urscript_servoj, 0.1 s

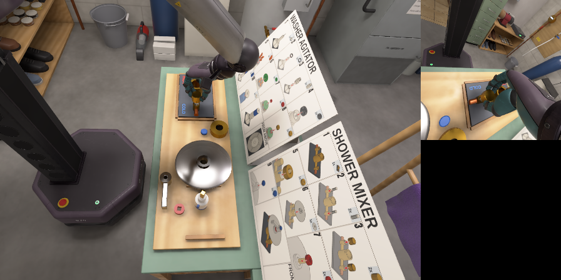R joints 20 87 20 53 -3 74 -150, 537 -42 95, 0 0 -100, -76 64 0, 23, tips 15 29 124, 24 67 125, 6 66 125, -10 43 56, -22 42 51. Torso joints 899. Base. Camera 506 -571 668, 10 53 -84, 100 -4 9
servoj([0.3416, 1.5118, 0.3407, 0.9327, -0.0592, 1.2966, -2.6231])
rq_move(194)
set_thumb([0.015, 0.029, 0.124])
set_index([0.024, 0.067, 0.125])
set_middle([0.006, 0.066, 0.125])
set_ring([-0.010, 0.043, 0.056])
set_little([-0.022, 0.042, 0.051])
set_torso([0.899])
set_base([0.000, 0.000, 0.0000])

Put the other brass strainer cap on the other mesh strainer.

servoj([0.3420, 1.5188, 0.3398, 0.9261, -0.0600, 1.2965, -2.6254])
rq_move(233)
set_thumb([0.016, 0.045, 0.119])
set_index([0.023, 0.058, 0.123])
set_middle([0.006, 0.059, 0.122])
set_little([-0.021, 0.041, 0.051])
